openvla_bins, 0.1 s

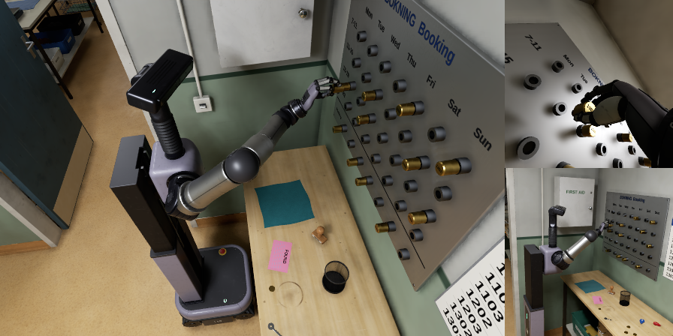R 263 -253 973, 99 -12 4, -5 -67 -74, 19, tips 14 24 107, 20 55 105, 1 57 105, -8 34 56. Base. Camera 1994, -7 -66 -75

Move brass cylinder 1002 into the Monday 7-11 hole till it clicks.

125 109 127 128 128 128 12 128 128 128 128 128 128 128 128 128 128 128 128 128 128 128
